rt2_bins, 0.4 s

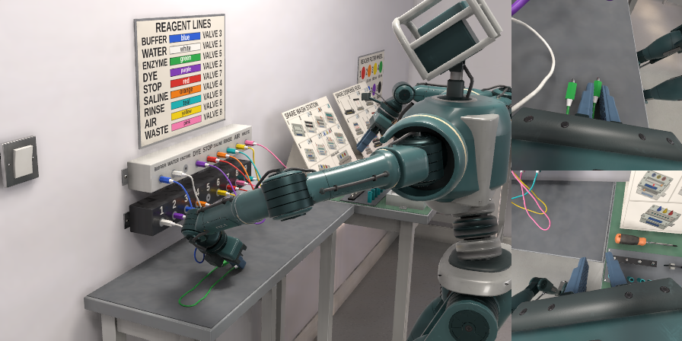R 367 -396 1042, 53 19 -82, 34 -94 0, 31. L 472 231 867, -10 -72 -68, -99 15 -1, 12. Base. Camera -234 1564 1516, 43 -86 -26, -90 -45 1

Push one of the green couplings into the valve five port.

0 128 128 128 128 128 128 184 124 127 157 128 128 128 255 128 128 128
